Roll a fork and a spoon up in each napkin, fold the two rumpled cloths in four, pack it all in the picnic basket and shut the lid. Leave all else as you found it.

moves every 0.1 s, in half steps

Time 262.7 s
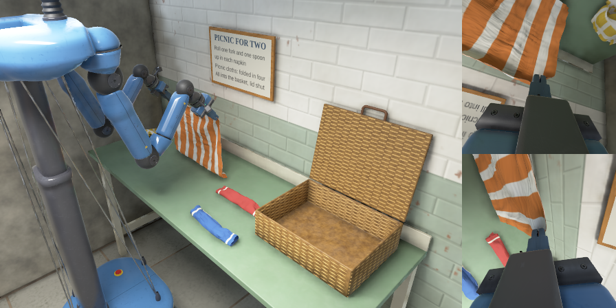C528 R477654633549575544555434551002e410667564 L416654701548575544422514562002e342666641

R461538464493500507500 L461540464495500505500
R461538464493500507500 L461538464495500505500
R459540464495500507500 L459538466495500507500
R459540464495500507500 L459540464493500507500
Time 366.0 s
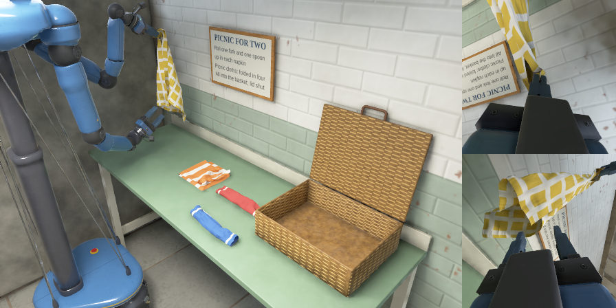C528 R399669698563444554464417457059e346656601 L403574719562553557463456582003e343619681

R503500519499504478500
R502500512498502486500
R501498508499502492500
hold
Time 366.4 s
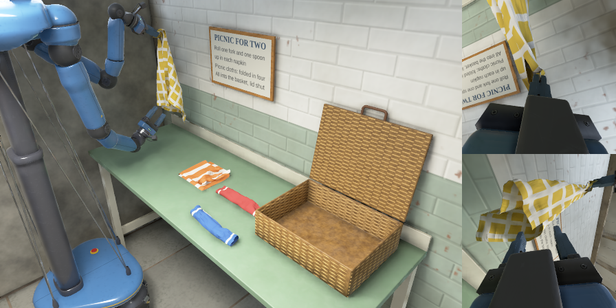C528 R399669701558439553455421458059e349654610 L403574719562553557463456582003e343619681

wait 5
R500500500
hold
hold
hold
hold
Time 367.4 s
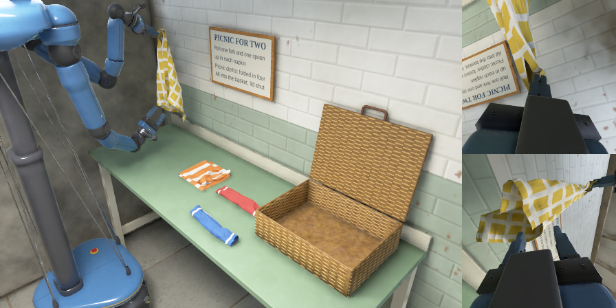C528 R399669701558439553455421458059e349654610 L403574719562553557463456582003e343619681

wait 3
R502498500
R504496503
R505494507
R509492509
